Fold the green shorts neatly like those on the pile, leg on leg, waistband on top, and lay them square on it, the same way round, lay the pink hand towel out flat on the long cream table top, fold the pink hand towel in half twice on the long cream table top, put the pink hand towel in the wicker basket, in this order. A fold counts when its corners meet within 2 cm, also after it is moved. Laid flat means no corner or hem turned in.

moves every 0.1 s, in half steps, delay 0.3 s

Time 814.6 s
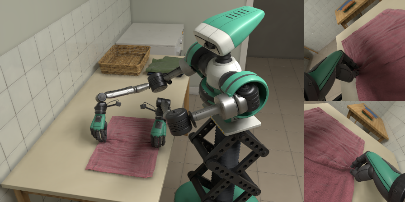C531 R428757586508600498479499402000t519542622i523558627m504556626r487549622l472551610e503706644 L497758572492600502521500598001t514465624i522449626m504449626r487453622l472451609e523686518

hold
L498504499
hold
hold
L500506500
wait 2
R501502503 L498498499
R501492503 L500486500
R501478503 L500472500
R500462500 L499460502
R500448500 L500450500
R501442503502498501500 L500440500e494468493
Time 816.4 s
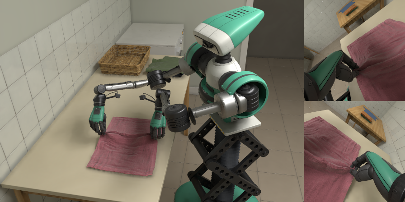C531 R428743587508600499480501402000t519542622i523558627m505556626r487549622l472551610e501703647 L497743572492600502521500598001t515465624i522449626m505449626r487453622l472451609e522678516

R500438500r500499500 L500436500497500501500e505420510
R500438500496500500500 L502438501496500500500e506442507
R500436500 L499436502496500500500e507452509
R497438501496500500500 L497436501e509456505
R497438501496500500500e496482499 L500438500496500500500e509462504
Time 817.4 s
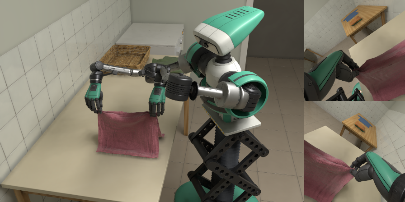C531 R428710587507600494479495402000t519543622i523558627m505557626r487548622l472550610e496692648 L497709572491600497521505598001t515465624i522449626m505449626r487453622l472451609e523645519

R492458522490522505500 L484458492490522503500
R487468536489528502500 L472468483490526503500
R483470545490528503500 L461472479490528505500
R483480551490528505500i496473487 L454480474490528505500
R486488555490528505500 L450486475490526505500
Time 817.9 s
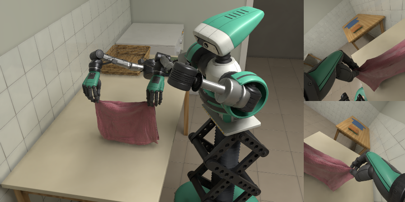C531 R426695589504599487471489405000t519543622i523558627m505557627r487548622l472550610e495688651 L494695571488599491528512595001t515465624i522449626m505449626r487453622l472451609e527634520

R488494549492530505500 L455494479491526507500
R492498540493530506500 L459498485493528508500t505459478
R492500538495530507500 L456500486495530507500e509494476
R492500540495528507500 L450500485495530507500e509494476
R491498541495528507500m500484492 L446498484495528507500e507500477
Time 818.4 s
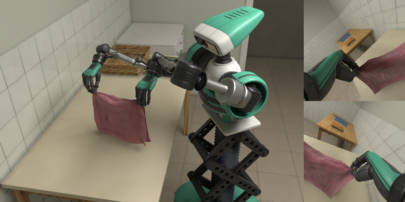C531 R422690602495597478447479418000t518543622i522558627m505557627r487548622l472550610e500692662 L481690565481597486550522584001t516464624i522448626m505449627r487453622l472451609e530631514

R491500541496528505500 L443500487495526507500e506502479
R492500540494528504500 L440500488495526507500
R494500538493528506500 L440498490495526507500
R497500537495526507500 L439500492495526507500
R497500535496526505500 L440500495497526507500i496528486
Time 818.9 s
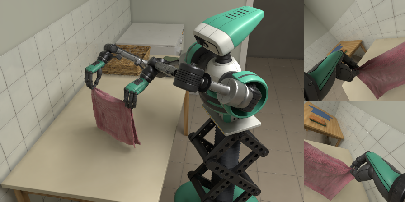C531 R419690613483596476428472436000t517543622i522558627m505558627r487548622l472550610e507696671 L467690562473595487569529566001t517464624i522447626m505449627r487453622l472451609e532631508

R500500534496528505500 L441502499495526507500e499508491
R503500531496530505500 L440500501495526507500e498508495
R505500527498530506500 L440500505497528507500e495512496
R506500524500528506500 L440500507499528508500
R509502522500528506500 L440502507502528507500
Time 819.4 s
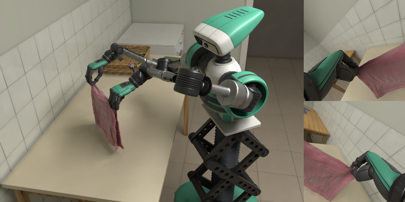C531 R417690623472593477416465458000t517543622i522558627m505558627r487548622l472550610e514698678 L450690560465593490581535546001t518464624i522447626m505449627r487453622l472451609e531633505

R509502522499530508500 L439504509502528507500
R507502520500530506500 L441504510502528507500
R506500519500528506500 L441504510499528508500e489520507
R506502517500528506500 L441504510501528509500
R507504515500528506500 L440502512502528507500
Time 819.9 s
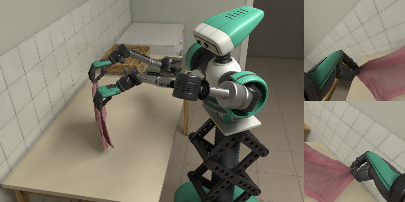C531 R419691630461591484411458483000t516543622i522558627m504558628r487548622l472550610e520701683 L433690563458591499588541524000t518463624i522447627m505449627r487453622l472451609e529638504

R508504514500528506500 L440504512502526505500
R506504513500526506500 L441506510500526506500
R505502510500522504500 L448506508500522506500
R505502508501518503500 L457504507502518505500
R504500506501514503500 L467502507503514503500
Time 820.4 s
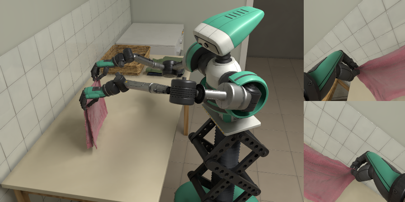C531 R420691635453588495412453507000t515544622i522558627m505559628r487548622l472550610e522704682 L417691566454588510589546500000t519463624i521447627m505450626r487453622l472451609e526645507

R503500503499512502500 L477500504501510503500
L489500502
L496498500
hold
hold
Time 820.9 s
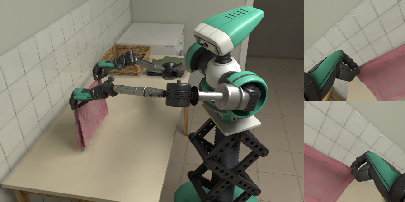C531 R421692638450586503416450521000t515544622i522558627m505559628r487548622l472550610e522706680 L406692569453587517586549486000t520463624i521446627m505450626r487453622l472451609e523651513

hold
hold
hold
hold
hold
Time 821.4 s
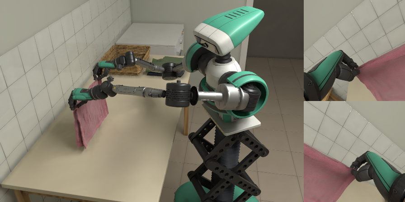C531 R421692638450586503416450522000t515544622i522558627m505559628r487548622l472550610e522706679 L406692569453586518586550486000t520463624i521446627m505450626r487453622l472451609e522651514

hold
L501498498
hold
L503498499
hold
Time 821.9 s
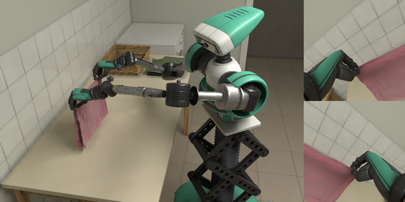C531 R421692638450586503416450522000t515544622i522558627m505559628r487548622l472550610e522706679 L406692569453586518586550486000t520463624i521446627m505450626r487453622l472451609e522651514

hold
hold
hold
hold
hold
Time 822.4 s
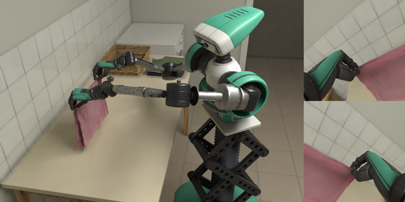C531 R421692638450586503416450522000t515544622i522558627m505559628r487548622l472550610e522706679 L406692569453586518586550486000t520463624i521446627m505450626r487453622l472451609e522651514

hold
hold
hold
hold
hold
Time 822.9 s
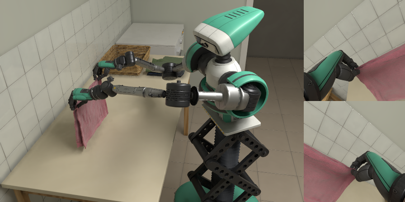C531 R421692638450586503416450522000t515544622i522558627m505559628r487548622l472550610e522706679 L406692569453586518586550486000t520463624i521446627m505450626r487453622l472451609e522651514

hold
R509500499 L507500498e504490495
R516502497501500503500 L514502497499502502500
R524506498 L522506493501502503500
R529510496499500502500 L529512492501500503500
R536516494499502502500 L535518492501500503500
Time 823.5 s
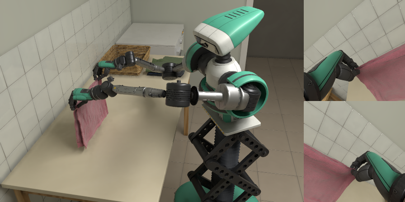C531 R421692637450586503416450522000t515544622i522558627m505559628r487548622l472550610e522706680 L406692569453586518586549486000t520463624i521446627m505450626r487453622l472451609e523650513

R541522492501502503500 L540522491501500503500
R541524492501500503500 L542522490501500503500
R541524492501500503500e534506517 L542524490501500503500e515514459
R541524492500502504500e534506517 L541526492500500504500
R541526492t506533481 L541528492500500504500
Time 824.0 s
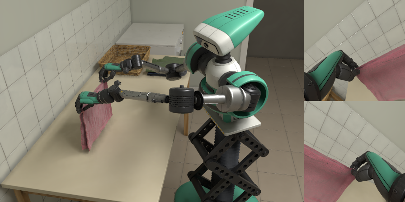C531 R430696636447585504417448522000t515544622i522558627m505559628r487548622l472550610e529709683 L414696567451585519584552486000t520463624i522446627m505450626r487453622l472451609e525652503

R540528491501500503500 L540530491500500504500
R539530493500500504500 L538530491500500504500
R539532493500500504500 L538530491
R537532493501500503500i497472487 L537530493501500503500
R537532493501502503500 L537532493500500504500e515524476
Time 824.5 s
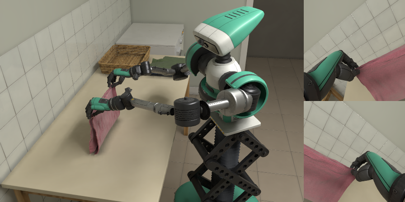C531 R440703634445583505419445522000t515544622i522558627m505559628r487548622l472550610e538711686 L425703564447583519582555487000t520463624i522446627m505450627r487453622l472451609e530658492

R537532493501502503500 L535534492500500504500
R535532492501500503500i498472487 L535532492
R534534494501500503500m501482491 L535534492501500503500
R536534494500500504500 L535534492500500504500
R537534493r500499500l500499500e537498505 L537534493500500504500
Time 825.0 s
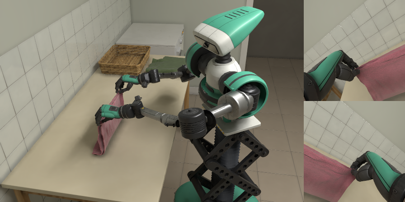C531 R450712632442581505422442522000t514544622i521558627m504559628r487548622l472550610e549714688 L435712562444581519580558487000t520463624i522446627m505450627r487453622l472451609e534666485

R537532493501500503500t506534480e534496506 L537532493
R534534494501502503500e533500502 L534532494501500503500
R533536493500502504500 L535534492500500504500
R533534491500500504500m498481490 L535534492500500504500
R537534493501500503500 L535536492500500504500e518524487
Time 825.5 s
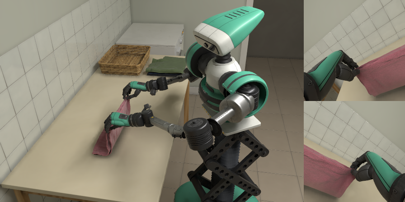C531 R460721630439579506424439522000t515544622i522558627m507559628r487547622l472549610e559715689 L445721560442579520579561488000t520463624i522446627m505450627r487453622l472451609e539674479

R536534494501500503500 L534534494e517520489
R534534494500500504500 L534536494501500503500e519524490
R535534492500500504500 L533534493500500504500e518526492
R534536494501500503500 L533538491500500504500e520526493
R533536493501500503500 L533536491500500504500
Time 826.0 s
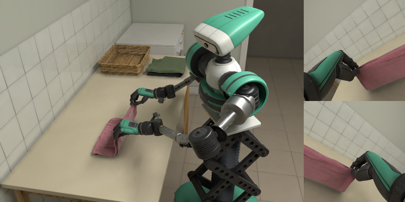C531 R469730628436577507426437522000t514544622i521558627m502558628r487547622l472549610e569715689 L454730558439577520577563489000t520463624i522446627m505449627r487453622l472451609e544681476

R533534493500500504500 L534534494i496530485
R534536494500502504500 L534536494501500503500
R534534494 L534534494502500505500
R535534492500500504500 L535534492500500506500
R537532493502500505500e515498499 L537534493500500504500m500515491e517518496
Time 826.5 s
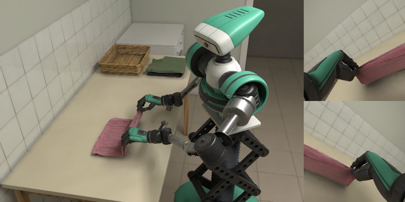C531 R478740626433574507428433521000t514545622i521559627m502558628r487547622l472549610e577714688 L463740556437575521574566489000t520463624i522446627m505449627r487453622l472451609e550687473

R539532493502500505500 L539532493500500504500e517516496
R539530493 L539530493500500504500e519516494
R540528491499500502500 L538528491e521514495
R534524494 L533522491501500503500e518512496
R527518495501502503500 L530518494e514510497
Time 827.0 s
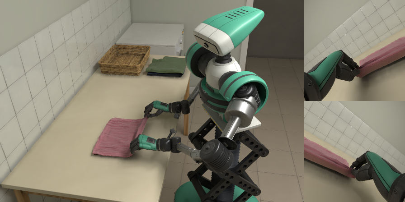C531 R488749624430571509432430521000t514545622i521559627m502558628r487547622l472549610e582714687 L473749554433571521571569490000t520462624i522446627m505449627r487453622l472451609e555693472

R521514495t506533480 L523514496501500503500
R517508496501500503500 L515508495
L508502496499500502500
hold
hold
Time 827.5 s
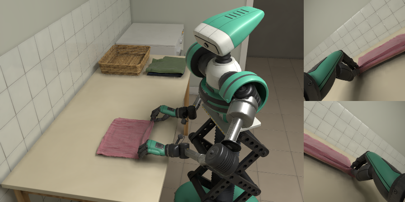C531 R496755622429570509433429521000t514545622i521559627m502558628r487547622l472549610e586714685 L481755552431570522570571491000t520462624i522446627m505449627r487453622l472451609e560697471

hold
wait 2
R502496501499500502500 L500498500501500503500
R502494501500500504500 L500496500
R500492500501500509500 L500492500500498504500
R500488500502502511500 L500488500502498507500
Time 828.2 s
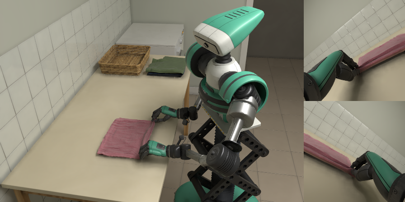C531 R497755621428569509434428520000t514545622i521559627m502558628r487547622l472549610e586714685 L482755552431569521569572491000t520462624i522446627m505449627r487453622l472451609e560697470

R500484500503502514500 L501486503503500510500
R499482502504502517500 L500484500502500511500
R499482502504502518500 L500486500502498511500
R500482500504502518500 L500484500502498511500
R498482499504502518500 L499484502502498511500
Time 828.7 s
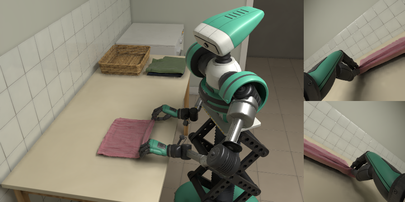C531 R497752622422561511441421520000t514545622i521559627m502558628r487547622l472549610e586715684 L482752552427564522564576493000t520462624i522446627m505449627r487453622l472451609e561698471

R497482501504502518500 L500484500502498511500
R499484502503500516500i497470486 L500486500501500509500
R500486500501500513500 L500488500502500507500
R500490500503502510500 L500492500502500507500
R500492500502502507500 L499494502
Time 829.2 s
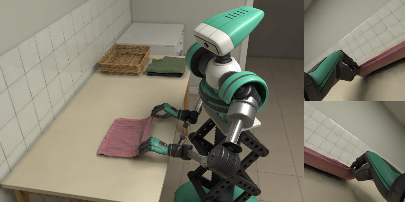C531 R496746622413547515456412518000t514545622i521559627m502558628r487547622l472549610e585717683 L482748552420556522557582495000t520462624i522446627m505449627r487453622l472451609e561699471

hold
hold
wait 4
R493494502 L496494500
R486488503499500497500 L489488502e489492502
R480482503500498496500 L480480503
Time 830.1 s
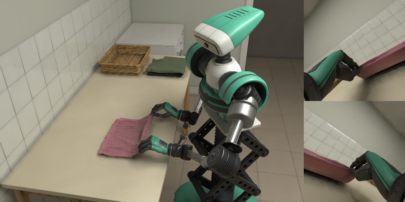C531 R496744622410541516462409517000t515545622i523559627m502558628r487547622l472549610e585717682 L482746552418553522554584496000t520462624i522445627m505449627r487453622l472451609e561699471

R474478505500498494500 L473474505
R467472509498500493500 L466466506499498502500
R460466509499500491500 L461460507
R457464507499500491500 L459460508
R456464509498500493500 L456460509
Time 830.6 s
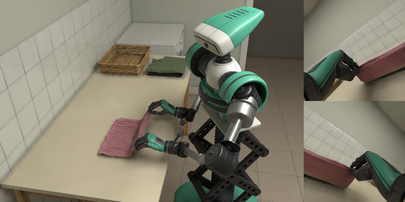C531 R491740623411544515458411517000t515545622i523559627m502558628r487547622l472549610e583716684 L477741553418553522554584496000t520462624i522445627m505449627r487453622l472451609e559697471

R458462510498500493500 L457460507e476480508
R458460510498498493500 L457458507e474478507
R458460510498498493500 L459460508501500498500e476480508
R458462510498500493500 L457460507500500496500
R457460507500500494500 L456456509500500496500
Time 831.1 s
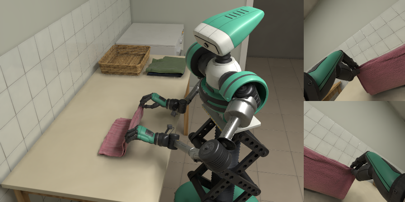C531 R480730625415551514452414518000t515545622i523559627m502558628r487547622l472549610e579716686 L465731556418553522553585496000t520462624i522445627m505449627r487453622l472451609e554694473

R459460508500500494500 L459458508500500496500
R458458510498500495500e467502503 L459458508500500496500
R458458510498500495500 L457458507498500495500
R458458510500500496500 L457460507498500495500
R458460510500500496500 L457460507500502496500e474468512
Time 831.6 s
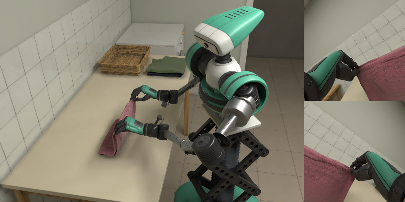C531 R467719628419557512445418519000t515545622i523559627m502558628r487547622l472549610e571717686 L452719558420556522557582496000t520462624i522445627m505449627r487453622l472451609e546687476

R456460509500500496500 L457458507500502494500
R456460509498498495500 L456460509498500493500
R455462511498498495500e452494501 L456462509498500495500
R455464511500500494500e449492500 L456464509500500496500
R453466510500500494500e448492497 L452464508500500494500
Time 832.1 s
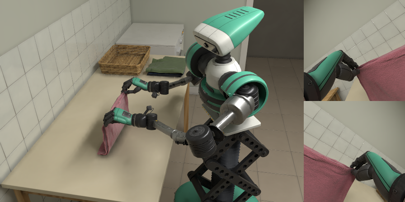C531 R456710630421561512442421520000t515545622i523559627m502558628r487547622l472549610e562718686 L441709560424561522561579494000t520462624i522446627m505449627r487453622l472451609e541681479

R451466511498500493500e450490496 L450466509498500493500
R449470511497500490500e449490494 L450468509496500492500
R449470511497500490500e449488494 L449468511497500490500
R449472511497498490500 L449470511499502491500
R449472511499498491500 L450470509499502491500
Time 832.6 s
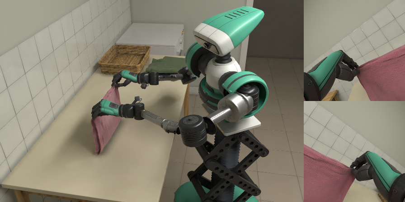C531 R443700633425566510437425520000t515545622i523558627m502558628r487547622l472549610e549717686 L428700563427565521566575493000t520462624i522446627m505449627r487453622l472451609e534673485

R447472510499500491500 L450472509497500490500
R446474512497500490500 L449474511497500490500
R446476514497498490500 L447476510497500490500e477462555
R446478512497498490500 L447478510497500490500e479460562
R453482510498500493500 L454480508499500491500
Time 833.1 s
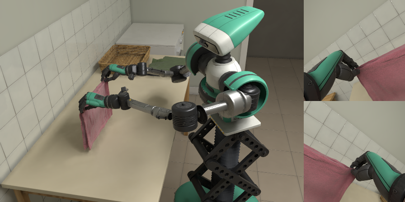C531 R429693636432573509430432521000t515545622i523558627m502558627r487547622l472549610e535713683 L415693566434572520572569491000t520462624i522446627m505449627r487453622l472451609e527664495

R463486507498500495500 L461484507498500493500
R473490505500500496500 L471490504498500495500
R479492505 L482492504500500496500
R490496503501500498500 L491494501
hold
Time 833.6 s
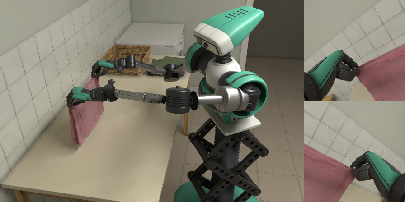C531 R417688639437578506425438522000t515545622i523558627m502558627r487547622l472549610e524709679 L402688569440578519577563489000t520463624i522446627m505449627r487453622l472451609e522656511

hold
hold
R500498500
hold
hold
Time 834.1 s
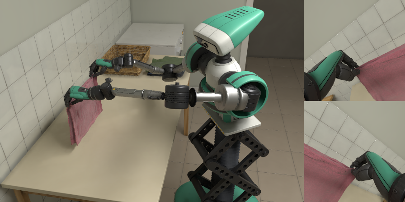C531 R415688639438579507424439522000t515545622i523558627m502558627r487547622l472549610e522708678 L400688569441578519578562489000t520463624i522446627m505449627r487453622l472451609e521654516

hold
hold
hold
hold
hold
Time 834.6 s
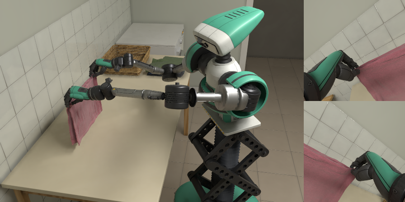C531 R415688639438578507424439522000t515545622i523558627m502558627r487547622l472549610e521708678 L400688569441578519578561490000t520463624i522446627m505449627r487453622l472451609e521654516

hold
hold
hold
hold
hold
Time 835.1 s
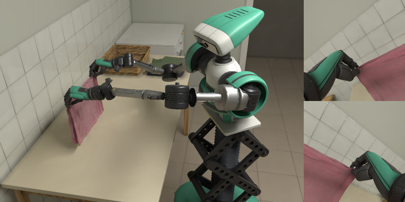C531 R415688639438578507424439522000t515545622i523558627m502558627r487547622l472549610e521708678 L400688569441578519578561490000t520463624i522446627m505449627r487453622l472451609e521655516

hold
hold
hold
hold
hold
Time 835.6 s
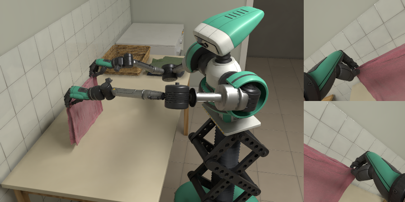C531 R415688639438578507424439522000t515545622i523558627m502558627r487547622l472549610e521708678 L400688569441578519578561490000t520463624i522446627m505449627r487453622l472451609e521655516

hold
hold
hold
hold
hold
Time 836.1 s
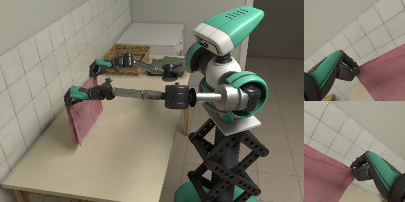C531 R415688639438578507424439522000t515545622i523558627m502558627r487547622l472549610e521708678 L400688569441578519578561490000t520463624i522446627m505449627r487453622l472451609e521655516

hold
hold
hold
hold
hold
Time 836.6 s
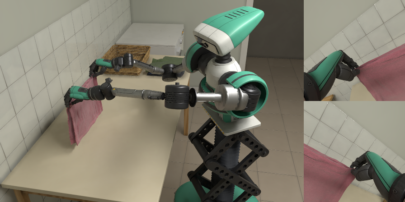C531 R415688639438578507424439522000t515545622i523558627m502558627r487547622l472549610e521708678 L400688569441578519578561490000t520463624i522446627m505449627r487453622l472451609e521655516

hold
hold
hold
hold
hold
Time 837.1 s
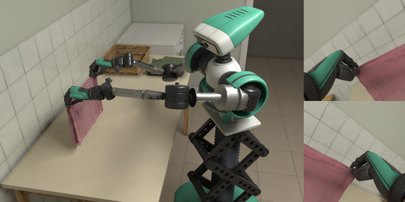C531 R415688639438578507424439522000t515545622i523558627m502558627r487547622l472549610e521708678 L400688569441578519578561490000t520463624i522446627m505449627r487453622l472451609e521655516

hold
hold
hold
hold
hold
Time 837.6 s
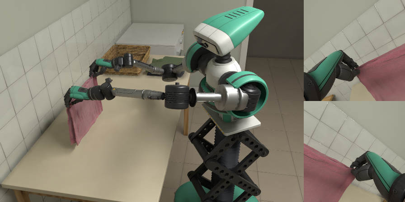C531 R415688639438578507424439522000t515545622i523558627m502558627r487547622l472549610e521708678 L400688569441578519578561490000t520463624i522446627m505449627r487453622l472451609e521655516

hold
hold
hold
R504504500 L503504499
R507510498499500502500 L507510498499500502500
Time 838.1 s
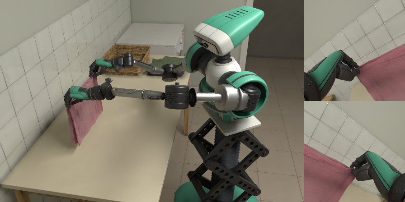C531 R415688639438578507424439522000t515545622i523558627m502558627r487547622l472549610e521708678 L400688569441578519578561490000t520463624i522446627m505449627r487453622l472451609e521655516

R511514498 L511516498
R518518498 L516518497501502503500
R525520497499500502500e524506515 L523520496
R530522494501500503500 L529522496501500503500
R533522493501500503500 L532522495
R534520494 L534520494500502504500e512510462
